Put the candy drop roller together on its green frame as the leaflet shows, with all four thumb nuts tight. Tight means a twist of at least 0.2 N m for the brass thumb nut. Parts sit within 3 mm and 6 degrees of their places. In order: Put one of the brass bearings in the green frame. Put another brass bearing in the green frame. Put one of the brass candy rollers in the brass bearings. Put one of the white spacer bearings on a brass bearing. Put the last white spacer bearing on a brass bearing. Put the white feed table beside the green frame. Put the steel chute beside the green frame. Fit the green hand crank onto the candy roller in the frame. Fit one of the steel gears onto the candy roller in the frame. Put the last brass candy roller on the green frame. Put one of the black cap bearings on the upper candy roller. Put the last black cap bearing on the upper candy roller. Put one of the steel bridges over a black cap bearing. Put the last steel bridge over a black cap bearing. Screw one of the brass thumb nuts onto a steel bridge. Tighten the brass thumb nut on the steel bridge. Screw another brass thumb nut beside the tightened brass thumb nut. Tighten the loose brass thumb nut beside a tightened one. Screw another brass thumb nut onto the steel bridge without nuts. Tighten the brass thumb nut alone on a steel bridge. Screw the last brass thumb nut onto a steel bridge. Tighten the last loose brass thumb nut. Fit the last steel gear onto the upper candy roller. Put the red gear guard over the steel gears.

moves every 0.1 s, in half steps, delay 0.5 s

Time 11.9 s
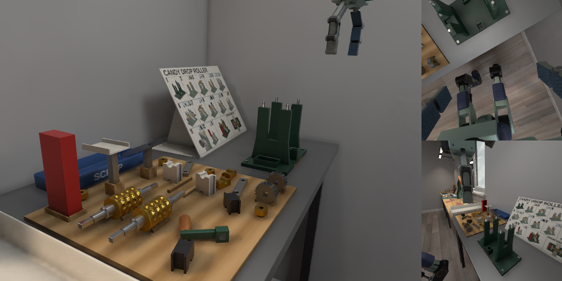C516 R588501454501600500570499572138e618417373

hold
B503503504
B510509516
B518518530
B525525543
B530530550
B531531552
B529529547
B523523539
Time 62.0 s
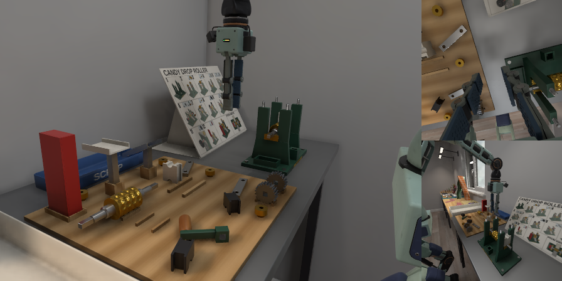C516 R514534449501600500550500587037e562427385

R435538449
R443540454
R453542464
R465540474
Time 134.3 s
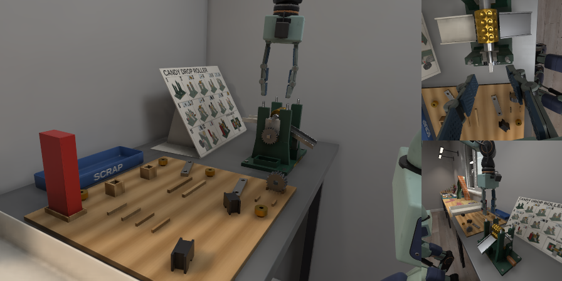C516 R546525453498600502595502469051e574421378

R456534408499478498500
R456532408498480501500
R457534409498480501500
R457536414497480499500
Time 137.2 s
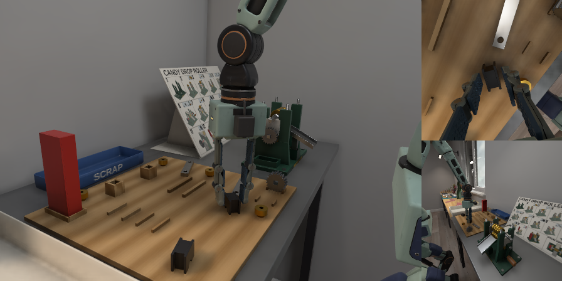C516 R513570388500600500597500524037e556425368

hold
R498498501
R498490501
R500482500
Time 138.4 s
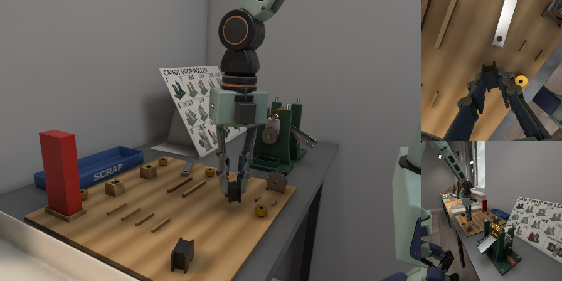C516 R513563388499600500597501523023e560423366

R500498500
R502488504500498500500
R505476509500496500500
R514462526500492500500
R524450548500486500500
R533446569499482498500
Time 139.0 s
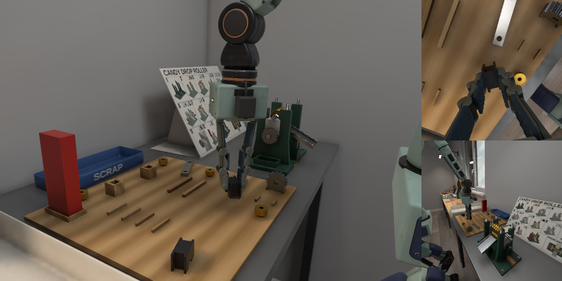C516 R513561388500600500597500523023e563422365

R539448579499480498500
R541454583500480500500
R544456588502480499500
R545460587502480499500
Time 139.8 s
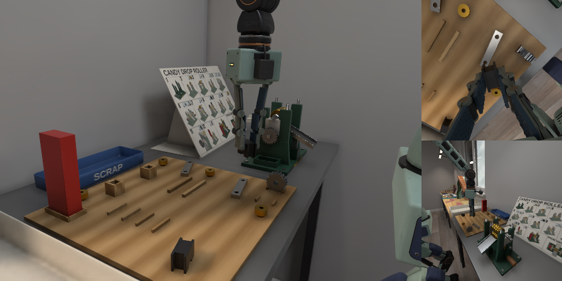C516 R523545407499600499591501541023e576418366

R544460588499482498500
R544460588499480498500
R544462588502480499500
R544462588503480501500
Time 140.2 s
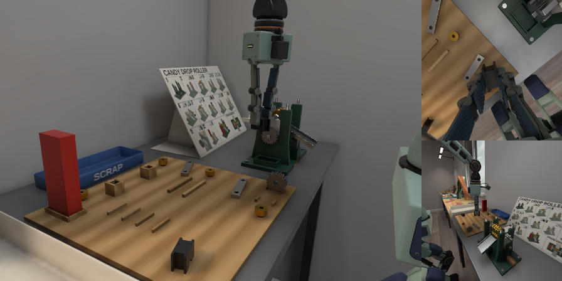C516 R533536426500600499584501554023e579418369

R544460588502480499500
R544464588502480499500
R543470586502482499500
R542482582500482500500
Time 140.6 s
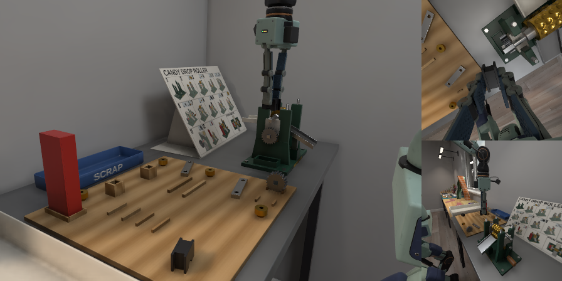C516 R543527445500600498575501566023e577420375

R538494577500482500500
R532516567502484499500
R527532554503488501500
R517546534503492501500
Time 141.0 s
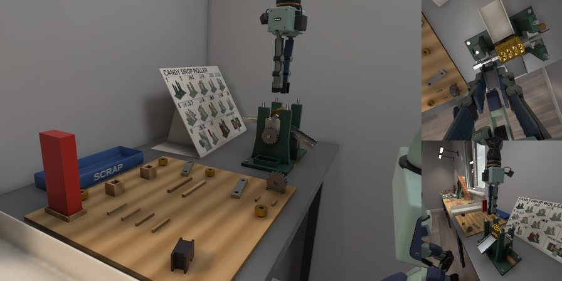C516 R552518465501600499564500577023e575423385

R510548518502494499500
R504538507
R502524504
R500512500
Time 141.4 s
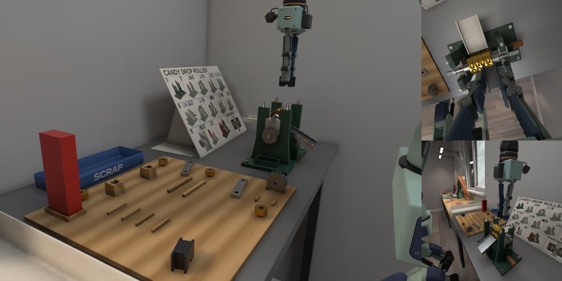C516 R561517481501600498554501584023e574429398

R500504500
hold
hold
R501502502501500502500
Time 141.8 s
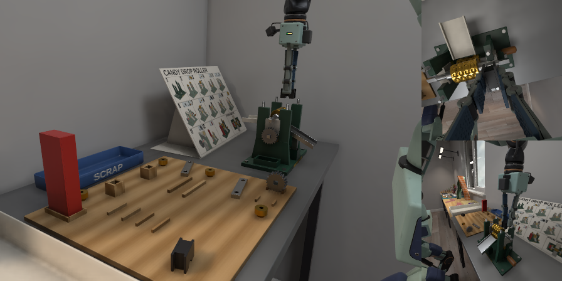C516 R564526487501600499550501587023e573433404

R499508503
R499510503
R499510503
R500510500
R500508500
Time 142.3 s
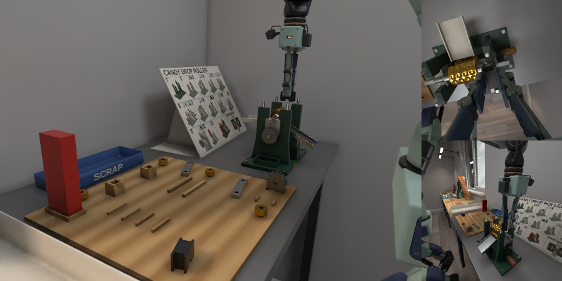C516 R564528487501600499550500587023e573433404

R500504500
hold
hold
hold
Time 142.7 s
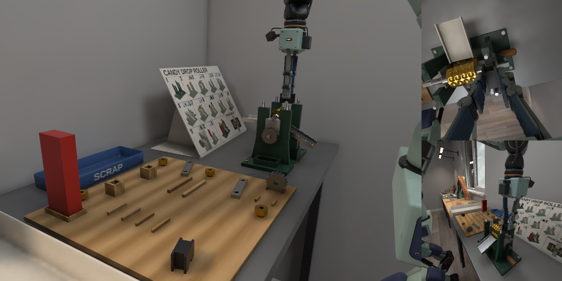C516 R564530487500600499550500587023e573433405

R500508500
R500514500
R500524500
R500526500
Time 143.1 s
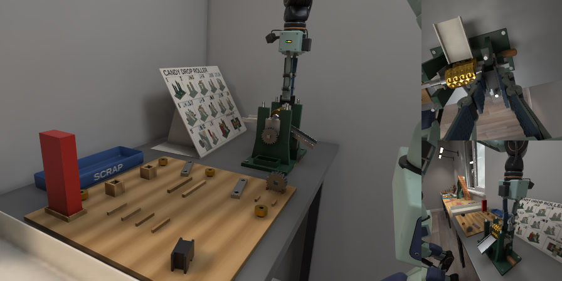C516 R564531487500600499550500587023e573433405

R500522500
R500512500
R500506500
R500502500500500500515
R500500500500500500509
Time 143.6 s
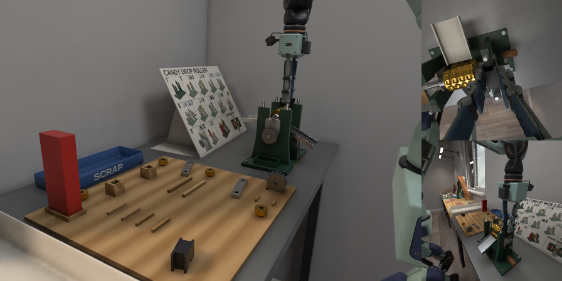C516 R564534487500600499550500587023e573434406

hold
hold
hold
hold
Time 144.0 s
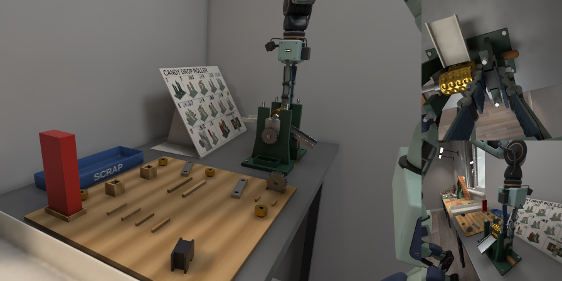C516 R564537487500600499550500587023e572435407

R499488498500502500500
R497472495
R491448484500506500500
R484434467500512500500
R470444441500518500500
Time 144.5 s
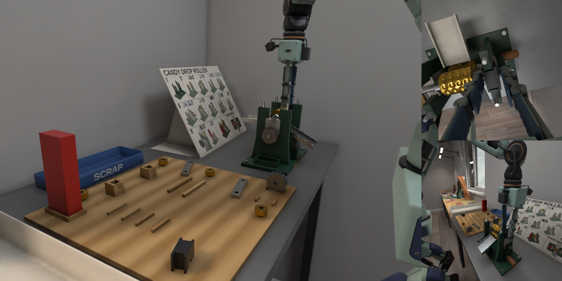C516 R564537487500600499550500587032e572435407

R458464416500524500500
R453488405500526500500
R452504403497524499505
R453518405497524499500
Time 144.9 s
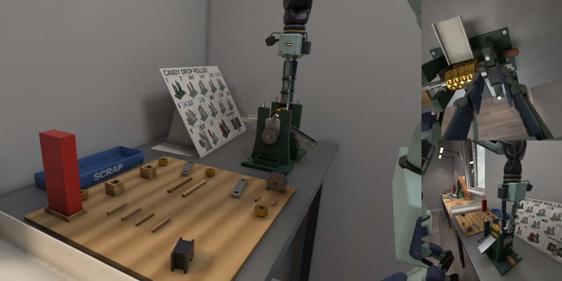C516 R563531486500600499552500586032e573433404

R452524403497524499500
R453524402498524501500
R453524405498524501500
R453524405497524499500
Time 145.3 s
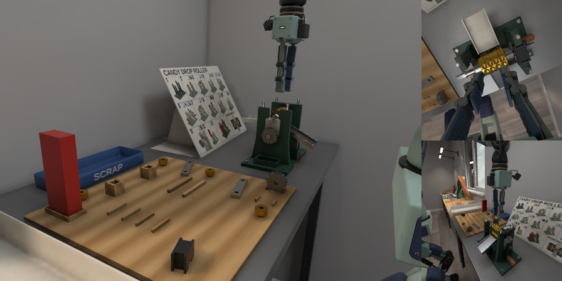C516 R554523469500600501565500576032e574424388

R453524405497524499500
R453524405500524500500
R452524403500524500500
R452524403498524501500
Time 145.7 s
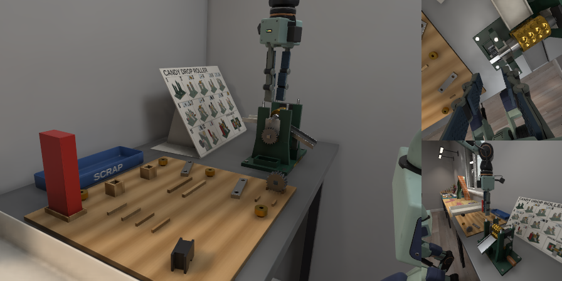C516 R544528448500600500578500563037e577420376

R453524405498524501500
R453524405498524501500
R452524403498524501500
R453524405498526501500
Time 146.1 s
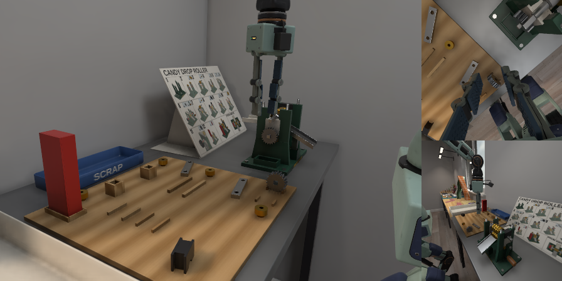C516 R533533428501600501588499548037e579418368

R454524404498526501500
R452524403498524501500
R453524405498524501500
R453524405498524501500
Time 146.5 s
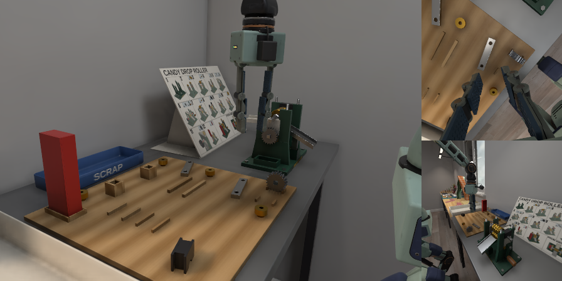C516 R523538407501600501595499531037e580417364

R454524407498524501500
R454526411498524501500
R457528414498522501500
R461530421498520501500
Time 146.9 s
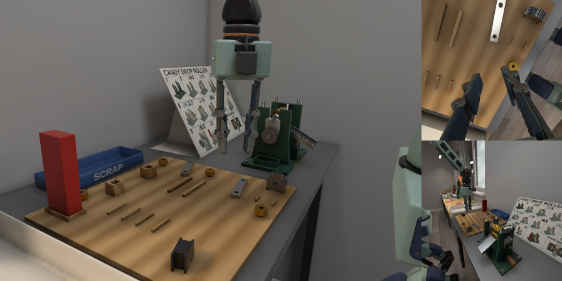C516 R512544386501600501599499513037e575418361

R463532429498518501500
R471534443498516501500e458520473
R478536455498512501500
R487532473
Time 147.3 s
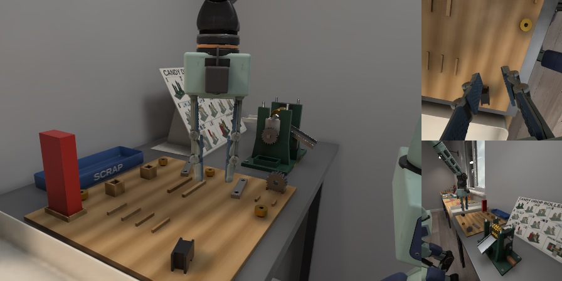C516 R502549366501600501600499495037e566420358

R494522489501504502500
R498510496
R500504500498500501500
hold
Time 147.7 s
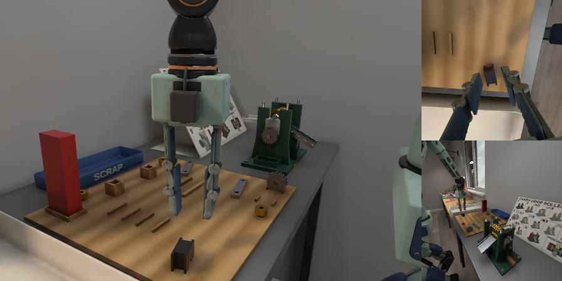C516 R494556350501600500598499481037e556424353

hold
R499510503
R498520505
R497530504
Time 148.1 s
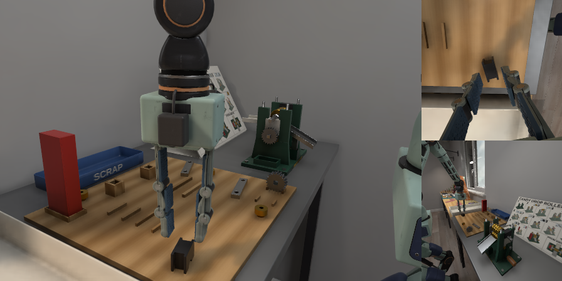C516 R492561346500600501597500477037e551427350

R499534503
R500530500
R500520500501502502500
hold
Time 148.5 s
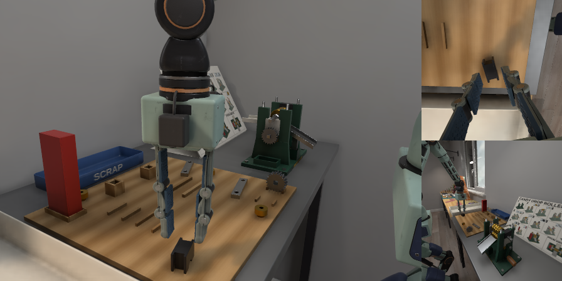C516 R492562347500600500597500478037e551427351

hold
hold
R500500500500500500476
hold
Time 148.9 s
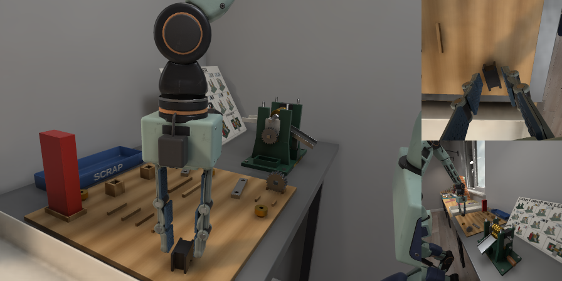C516 R492569347500600500597500478037e546430351

hold
hold
hold
hold
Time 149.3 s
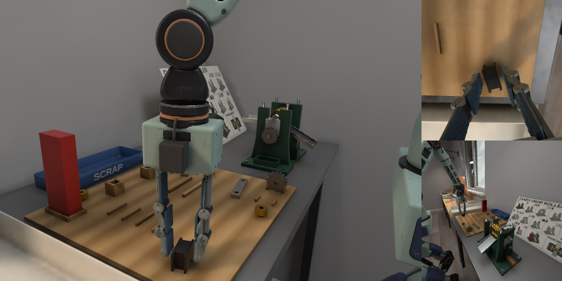C516 R492570347500600500597500477037e545430350

hold
R500492500
R500480500
R500468500
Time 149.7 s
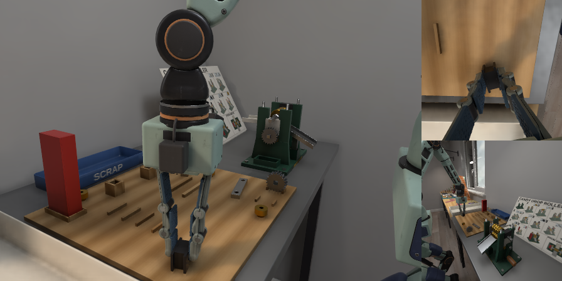C516 R492570347500600500597500477023e545430350

R500464500
R500470500
R500480500
R500490500
hold
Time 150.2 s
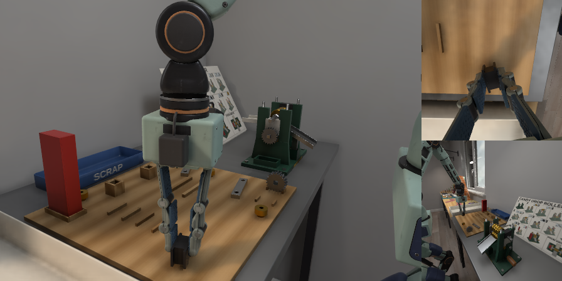C516 R492567347499600500597501477023e547429350

hold
R503492505500496500500
R508484514500490500500
R517476536499482498500
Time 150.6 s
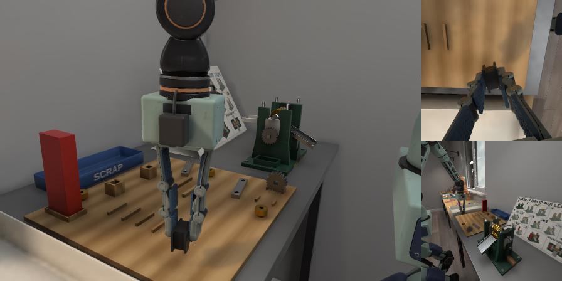C516 R492561347499600500597501477023e551427351

R530470559499478498500
R539468579500474500500
R544468588500472500500
R545470590502472499500
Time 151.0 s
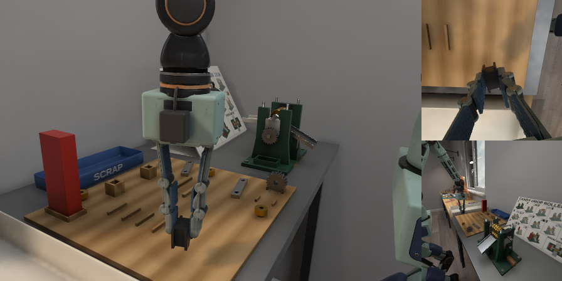C516 R492560348499600500598501479023e552426351

R544470592502472499500
R546470593502470499500
R546470591501470497500
R544470592502472499500
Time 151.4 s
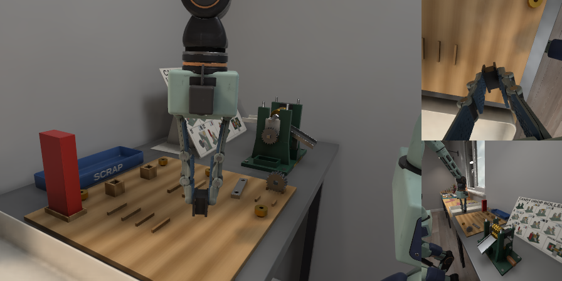C516 R499554362499600499600501497023e560422356

R544468592500472500500
R546468591500470500500
R544470592502470499500
R544470592502472499500
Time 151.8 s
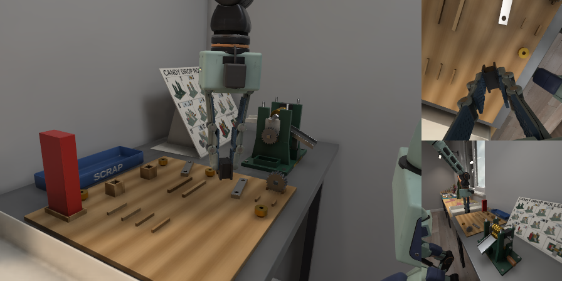C516 R509547382499600500598501519023e571419361

R544470592502472499500
R545468594502470499500
R544470592502470499500
R544470592502472499500
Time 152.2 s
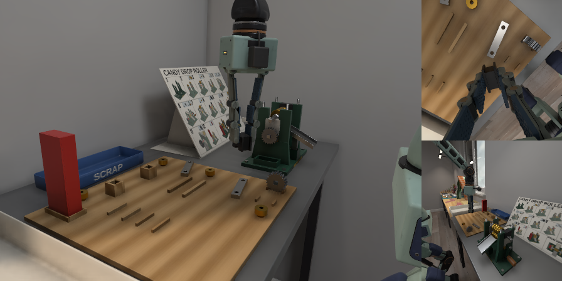C516 R519540402499600499592501539023e578418363

R544470592502472499500
R544470592502470499500
R546470591502470499500
R544474588502472499500
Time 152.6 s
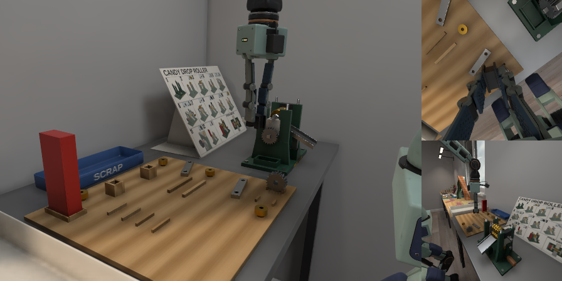C516 R529533422500600499581501558023e580418367

R541478583500474500500
R532500567500480500500
R523520547503484501500
R512526526503490501500
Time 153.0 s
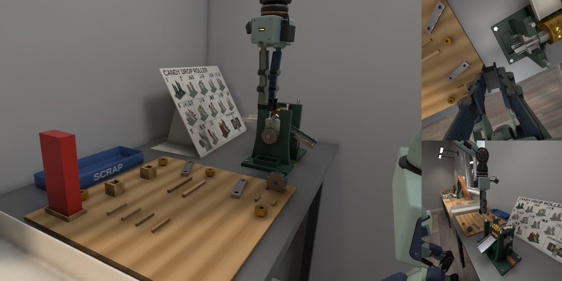C516 R539526442500600499567501575023e578419373

R505520509502496499500
R500510500
hold
hold
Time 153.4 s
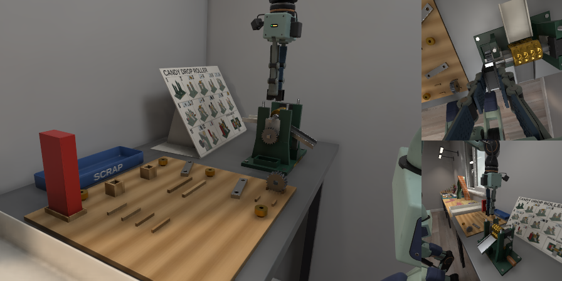C516 R547524458500600498553501585023e575422382

hold
R499506503
R498510505
R497512504500502500500
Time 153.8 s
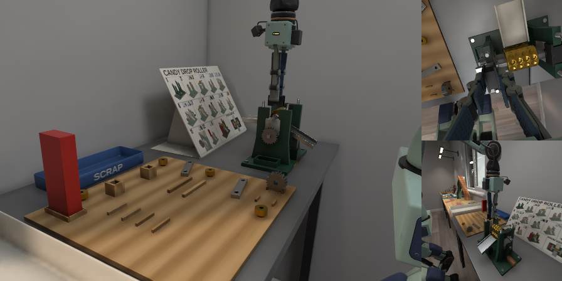C516 R548528460501600499550500587023e574423385

R498510501
R500510500
R500510500
hold
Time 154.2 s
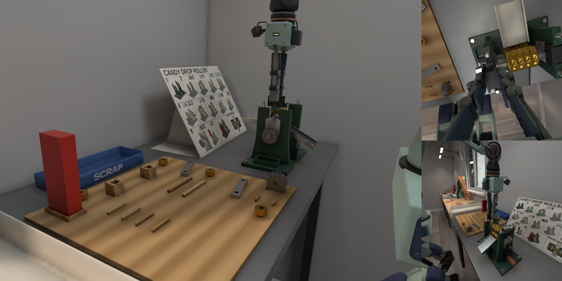C516 R548529461501600499550500587023e574423385

hold
hold
R500506500
R500514500
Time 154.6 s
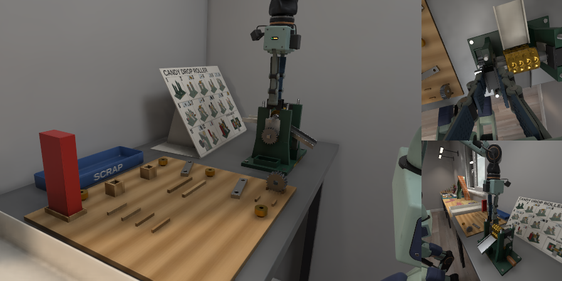C516 R548531461501600499550500586023e573424386

R500524500
R500526500
R500522500
R500514500
R500506500
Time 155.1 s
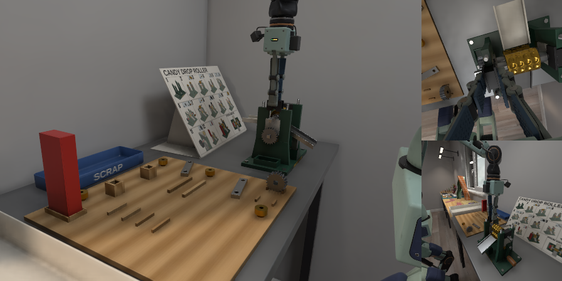C516 R548532461501600499550500586023e572424386

R500502500500500500514
R500502500500500500509
hold
hold
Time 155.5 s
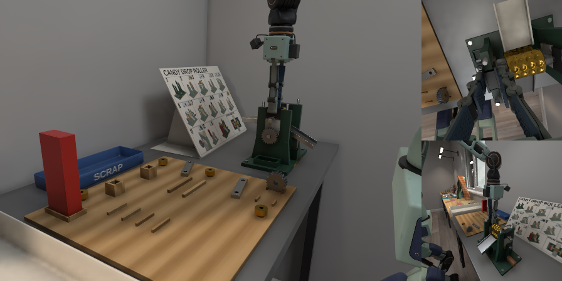C516 R548537461501600499550500586023e571425388

hold
hold
R500488500
R500472500500502500500
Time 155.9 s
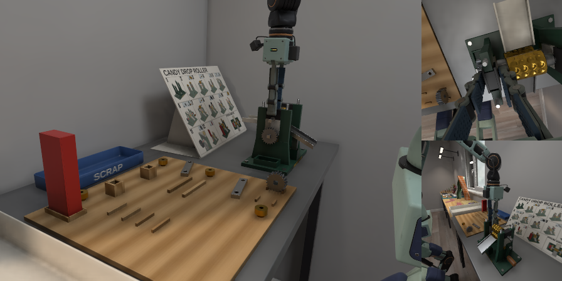C516 R548538461501600499550500586033e571425389

R500446500500506500500
R495428498500510500500
R471438489500522500500
R446468480500534500500
R425508475499540498500
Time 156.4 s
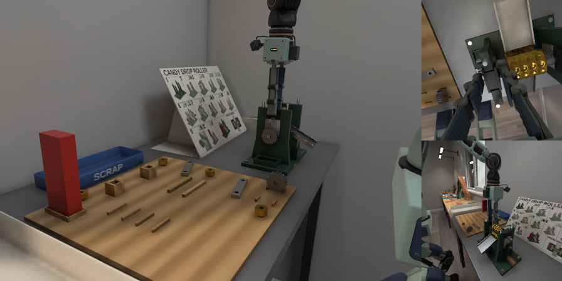C516 R548537461501600499550500586032e571425388

R417538470499544498500
R415552469500544500500
R415552469502544499503
R416552471502544499500
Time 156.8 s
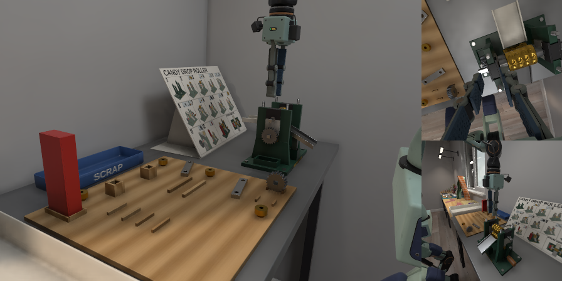C516 R545524460500600500559500581032e573423383

R413550470501544502500
R416550471501544502500
R415550469501544502500
R415552469501542502500
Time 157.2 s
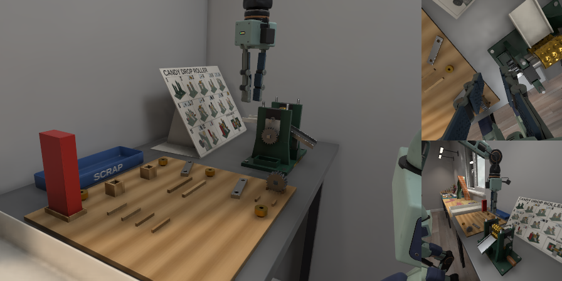C516 R528530454501600500581499559032e566425383

R417554470501542502500
R433558477501536502500
R450562484501526502500
R471562489501518502500
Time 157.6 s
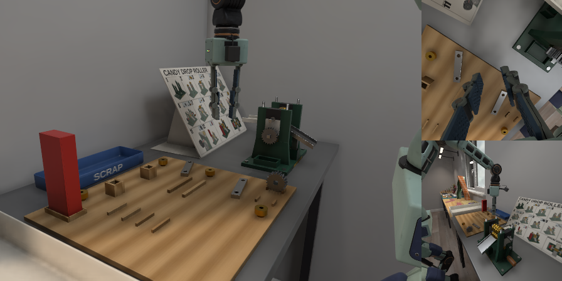C516 R509541448502600500596498529035e553431384

R485556494501510502500
R497540499501504502500
R500526500
hold
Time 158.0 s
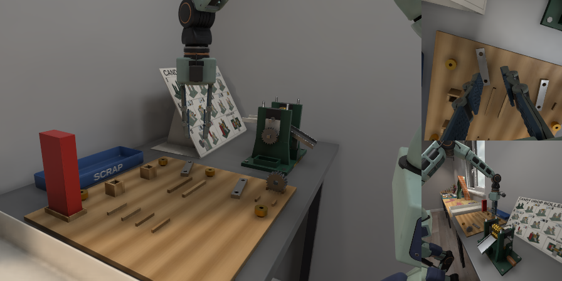C516 R492553442502600500600498499035e540439384

hold
R501500502
R501500502
hold
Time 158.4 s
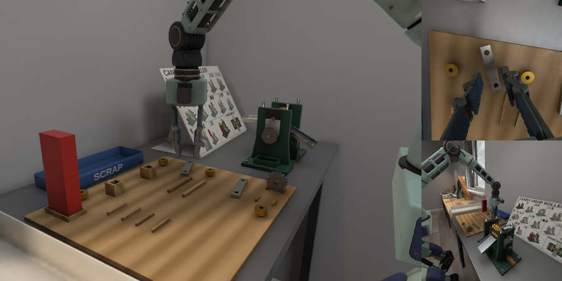C516 R488565440502600501599498489035e534445385

hold
R501510502
R502520504498500501500
R501530502
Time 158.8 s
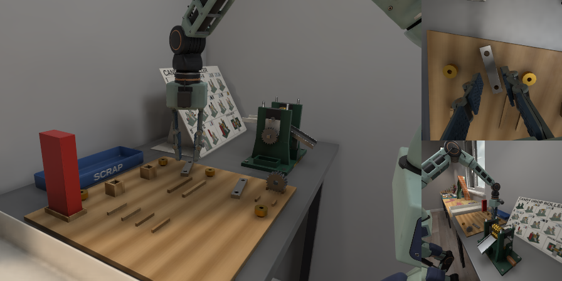C516 R488566440501600501599499489035e534445385

R499532503499500503500
R500526500
R500516500
R500508500
hold
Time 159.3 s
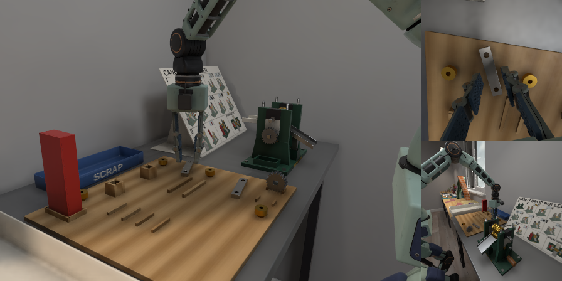C516 R488568441501600500599499489035e533446386

hold
hold
R500506500500500500490
R500506500500500500490
